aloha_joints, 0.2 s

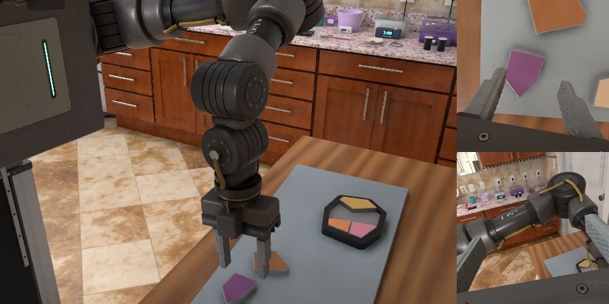R joints 94 18 -42 139 -54 -17 -53, 321 84 494, 8 99 -7, 99 -7 7, 110. L joints 105 18 -115 107 -66 2 99, 510 138 64, 9 0 -100, 98 19 9, 58. Torso joints 713. Camera 872 -333 570, -57 68 -46, 77 64 0
[1.824, 0.311, -2.012, 1.872, -1.154, 0.033, 1.729, 0.52, 1.633, 0.307, -0.726, 2.420, -0.943, -0.294, -0.920, 1.00, 0.713]

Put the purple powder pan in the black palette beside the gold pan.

[1.803, 0.276, -2.039, 1.805, -1.122, 0.116, 1.637, 0.52, 1.635, 0.306, -0.727, 2.420, -0.943, -0.295, -0.919, 1.00, 0.713]
